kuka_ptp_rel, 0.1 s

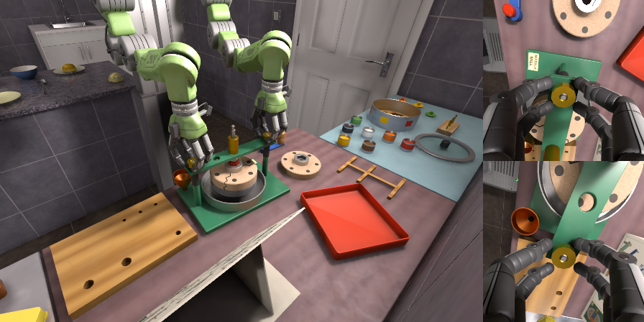R joints 5 1 84 18 47 -129 23, 559 -241 187, 0 1 -100, 95 31 0, 26, tips 19 -21 147, 18 21 146, -18 21 146, -18 -21 146. L joints -19 24 44 43 124 142 -35, 588 21 188, 0 0 -100, 100 3 0, 26, tips 19 21 147, 18 -21 146, -18 -21 147, -18 21 146. Torso joints 819. Base. Camera 1055 -492 590, -61 53 -59, 65 76 1

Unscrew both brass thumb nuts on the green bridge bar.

R: PTP_REL {A1 -0.02, A2 -0.15, A3 -1.41, A4 2.14, A5 0.55, A6 -0.84, A7 12.33}
R: GRIP(25.6)
L: PTP_REL {A1 0.06, A2 -0.72, A3 1.84, A4 -1.83, A5 1.07, A6 -1.35, A7 -10.75}
L: GRIP(25.9)
SET_torso({t1 1.9})
